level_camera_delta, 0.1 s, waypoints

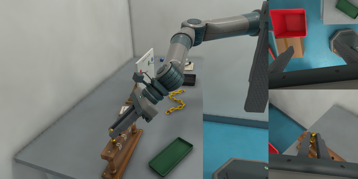R -104 366 429, -76 63 -16, -21 0 98, 18. L 152 145 140, 0 100 0, 22 0 97, 128. Camera 530, -4 45 89, 100 9 0

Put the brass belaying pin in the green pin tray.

R500463500500501499482 L501500500500500500500
